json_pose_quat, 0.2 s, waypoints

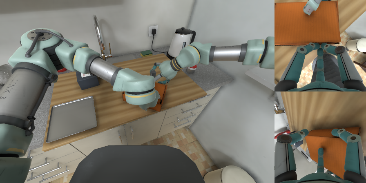R 583 -94 117, 31 52 -79, -86 -20 -47, 74, tips 0 -44 146, 38 22 147, -39 25 147. L 429 -56 118, 50 -21 -84, 6 -96 27, 5, tips 0 11 147, 8 -5 147, -9 -5 147. Base. Head 0 47. Camera 107 -2 526, 68 0 -73, 0 -100 0
{"right": {"position": [0.583, -0.094, 0.117], "rotation": [0.320, -0.773, 0.546, 0.024], "gripper": 0.074, "thumb": [0.000, -0.044, 0.146], "index": [0.038, 0.022, 0.147], "middle": [-0.039, 0.025, 0.147]}, "left": {"position": [0.429, -0.056, 0.118], "rotation": [0.125, 0.957, 0.065, 0.254], "gripper": 0.005, "thumb": [0.000, 0.011, 0.147], "index": [0.008, -0.005, 0.147], "middle": [-0.009, -0.005, 0.147]}, "base": [0.000, 0.000, 0.000], "head": [-0.001, 0.818]}

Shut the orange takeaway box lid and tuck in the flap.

{"right": {"position": [0.582, -0.094, 0.115], "rotation": [0.319, -0.775, 0.545, 0.023], "gripper": 0.078, "thumb": [0.000, -0.045, 0.146], "index": [0.037, 0.022, 0.146], "middle": [-0.041, 0.034, 0.147]}, "left": {"position": [0.441, -0.045, 0.161], "rotation": [0.114, 0.963, 0.066, 0.235], "thumb": [0.000, 0.012, 0.147], "index": [0.008, -0.006, 0.147], "middle": [-0.008, -0.005, 0.147]}, "head": [-0.003, 0.818]}
